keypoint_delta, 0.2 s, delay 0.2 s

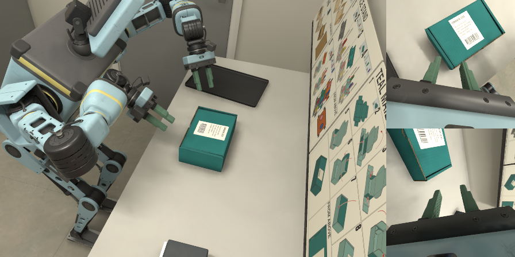R -53 712 788, 82 52 -24, 50 -85 -16, 40. L 77 728 1021, 26 82 -51, -89 -1 -46, 40. Base. Camera 893, 3 68 73, 100 -4 0

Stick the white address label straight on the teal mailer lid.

done
